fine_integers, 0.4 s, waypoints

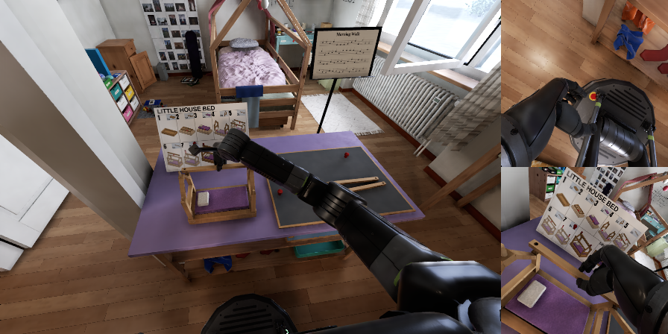R 562 42 942, 5 18 -98, 99 13 7, 16, tips 16 35 124, 21 62 128, 5 70 124, -12 58 121, -28 73 109. L 69 259 510, -6 -76 -65, -42 -57 71, 60, tips 15 -9 124, 21 -84 126, 4 -84 125, -12 -85 122, -28 -87 109. Base. Head -8 46. Camera 75 -10 1437, 68 -10 -73, -14 -99 0
56156,4244,94214,-20069,-22923,-2532,1613,1617,3486,12430,2147,6158,12750,469,7040,12431,-1186,5754,12089,-2774,7270,10929,6852,25894,50971,22166,-5287,1584,6015,1482,-917,12423,2102,-8448,12568,409,-8415,12538,-1241,-8486,12159,-2791,-8687,10902,0,0,0,-1390,8021

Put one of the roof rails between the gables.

56180,4236,93864,-20085,-22930,-2560,125,1697,5071,11883,2079,5155,12469,495,7095,12456,-1145,5305,11908,-2738,7236,10895,6855,25896,50971,22172,-5288,1585,6037,1481,-895,12422,2099,-8433,12561,408,-8401,12536,-1245,-8473,12157,-2792,-8690,10900,-7,-8,1,-1388,8015
